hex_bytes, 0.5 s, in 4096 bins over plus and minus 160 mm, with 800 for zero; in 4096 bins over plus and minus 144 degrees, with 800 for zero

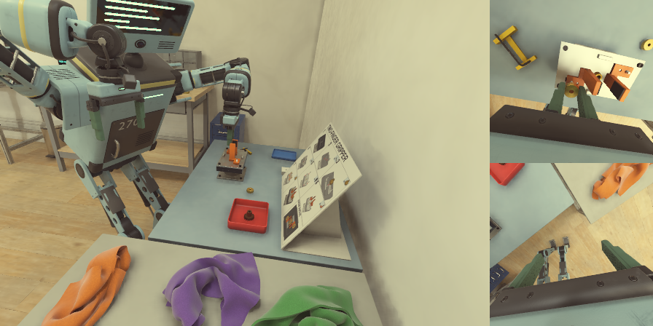R -306 237 632, 0 100 0, -50 0 -87, 110. L -35 405 1013, 0 100 0, -15 0 -99, 24. Base. Camera 531, 3 45 89, 100 -7 0

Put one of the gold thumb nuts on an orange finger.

8008008008008008000008017FE9048017FE7C4DF3800800800
